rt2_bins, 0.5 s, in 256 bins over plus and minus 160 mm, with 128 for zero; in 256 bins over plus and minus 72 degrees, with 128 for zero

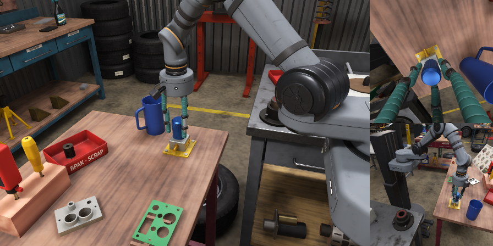R 566 -183 79, 0 0 -100, 95 31 0, 54. Base. Camera 279 552 582, 29 -80 -52, -95 -32 -3

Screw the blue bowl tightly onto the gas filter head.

0 128 128 128 127 128 233 148 128 128 128
